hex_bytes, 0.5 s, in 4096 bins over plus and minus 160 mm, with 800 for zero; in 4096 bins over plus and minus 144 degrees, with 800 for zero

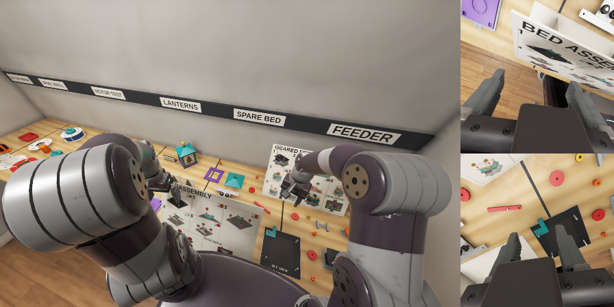R 250 589 341, -1 100 0, 81 0 -59, 54. L -245 509 303, 0 100 1, 100 0 -9, 94. Base. Camera 1581, 0 69 73, 100 0 0

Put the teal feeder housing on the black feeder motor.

A6BD6D99180280194BC41800800800800800800000800800800
